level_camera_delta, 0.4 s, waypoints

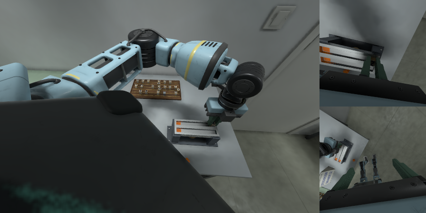R 314 82 -16, 0 100 0, 65 0 -76, 110. L 215 376 220, 0 100 0, 100 0 -6, 14. Base. Head 50 51. Camera 476, 0 78 63, 100 0 0

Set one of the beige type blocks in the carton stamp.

R500500500 L500500500500500500515 B500500500 E499500
